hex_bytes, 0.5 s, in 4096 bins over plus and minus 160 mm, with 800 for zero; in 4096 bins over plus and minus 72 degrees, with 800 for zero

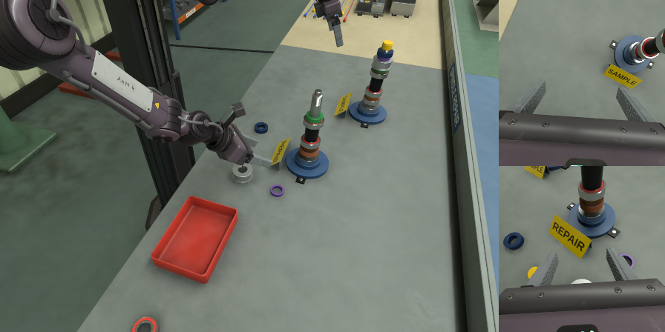R 18 582 628, 70 64 31, 41 0 -91, 75. L 274 456 1053, 34 94 1, 2 0 -100, 110. Base. Camera 1477, -1 71 70, 100 1 0

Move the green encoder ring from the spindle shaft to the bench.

DB891380980080080072C800800800800800800000800800800
